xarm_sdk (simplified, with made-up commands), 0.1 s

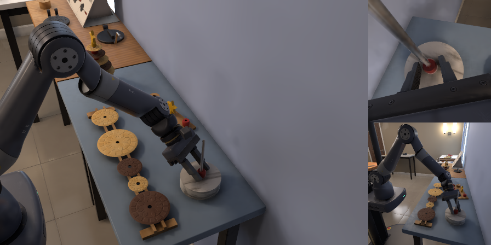R 619 -79 937, 40 -59 -70, -83 -56 -1, 37. Base. Camera 240 -704 1745, 35 68 -65, 90 -43 3
arm.set_servo_cartesian([619.3, -78.9, 936.8, -179.4, -45.2, -56.6])
arm.set_gripper_position(285)
base.move(0.0, 0.0, 0.0)

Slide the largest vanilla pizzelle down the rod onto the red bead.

arm.set_servo_cartesian([617.8, -76.7, 941.0, -179.3, -45.2, -56.7])
base.move(0.0, 0.2, 0.0)
